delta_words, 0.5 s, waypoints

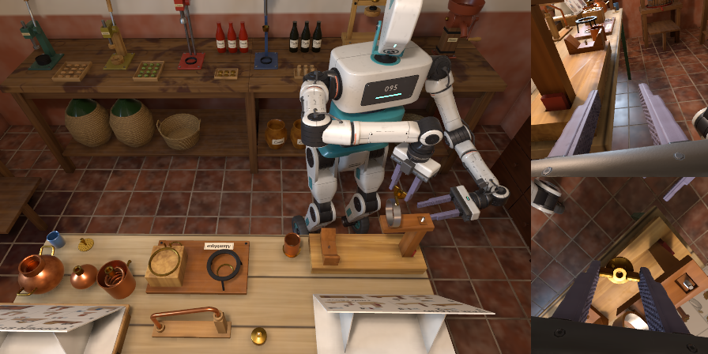R 433 837 679, 0 100 1, 60 1 -80, 51. L 581 1008 718, -96 27 -6, -6 3 100, 52. Base. Camera 1113, -1 75 67, 100 1 0

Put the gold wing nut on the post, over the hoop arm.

R right 37 up 17 near 51 tipnear 1 ccw 21 close 10 L left 1 B500500500
